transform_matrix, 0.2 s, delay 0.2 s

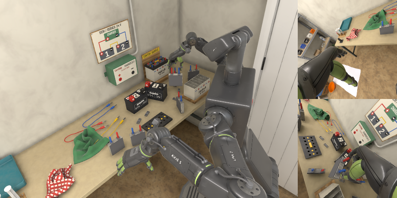R 395 -371 298, 0 0 -100, 97 23 0, 34, tips 15 12 124, 16 79 125, 6 45 63, -10 43 56, -22 42 51. L 298 399 305, -1 1 -100, -96 -29 1, 96, tips 15 12 123, 21 -106 124, 4 -106 125, -13 -107 122, -28 -104 102. Base. Camera -21 816 1040, 37 -70 -61, -91 -40 -10
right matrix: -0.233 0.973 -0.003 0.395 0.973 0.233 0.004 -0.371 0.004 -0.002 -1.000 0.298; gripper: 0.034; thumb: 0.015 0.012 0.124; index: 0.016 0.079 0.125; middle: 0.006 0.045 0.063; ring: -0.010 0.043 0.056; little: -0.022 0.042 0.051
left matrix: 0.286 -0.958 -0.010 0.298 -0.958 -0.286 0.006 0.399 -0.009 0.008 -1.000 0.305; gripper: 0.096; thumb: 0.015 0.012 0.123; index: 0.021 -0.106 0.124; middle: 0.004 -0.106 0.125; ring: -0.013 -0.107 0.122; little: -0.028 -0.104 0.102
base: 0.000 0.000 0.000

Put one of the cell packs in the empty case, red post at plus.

right matrix: 0.084 0.996 -0.009 0.334 0.996 -0.084 0.003 -0.470 0.002 -0.009 -1.000 0.297; gripper: 0.019; thumb: 0.017 0.037 0.120; index: 0.018 0.054 0.120; middle: 0.006 0.044 0.063; little: -0.021 0.041 0.051
left matrix: 0.287 -0.958 -0.009 0.298 -0.958 -0.287 0.007 0.399 -0.009 0.007 -1.000 0.305
